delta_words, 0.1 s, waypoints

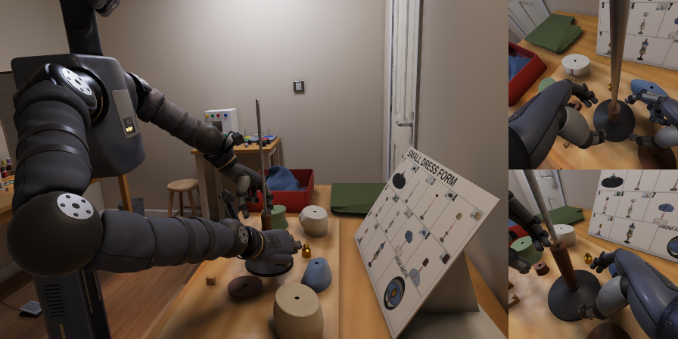R 12 406 753, -9 74 66, 97 -8 23, 71, tips 15 4 124, 24 89 125, 6 90 125, -10 40 66, -21 39 60. L -19 328 832, 8 91 -40, -78 -19 -60, 50, tips 15 -14 124, 24 -79 125, 7 -79 125, -10 -41 66, -21 -39 59. Base. Camera 1270, -2 25 97, 100 8 0

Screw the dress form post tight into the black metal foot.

R up 1 open 1t500500500i500500500m500500500r500499500l500500500 L right 0 tipaway 0 open 1t500500500i500500500r500500500l500500500 B500500500
